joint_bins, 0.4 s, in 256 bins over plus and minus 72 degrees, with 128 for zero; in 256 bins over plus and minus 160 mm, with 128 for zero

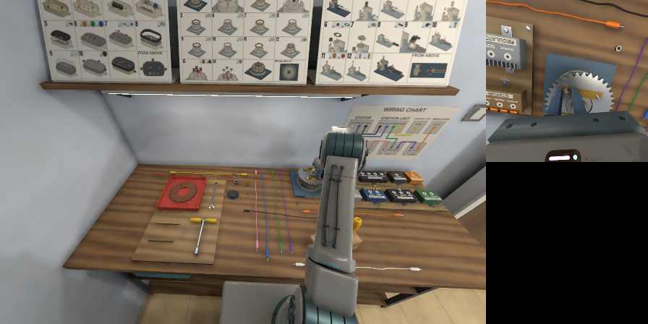R joints 14 54 -12 70 11 57 -41, 660 -226 100, 0 0 -100, -24 97 0, 18. Torso joints 590. Base. Head 2 41. Camera 8 154 760, 75 3 -66, 4 -100 0

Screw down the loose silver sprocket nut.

139 127 148 128 109 127 55 42 128 128 128 128 128 128
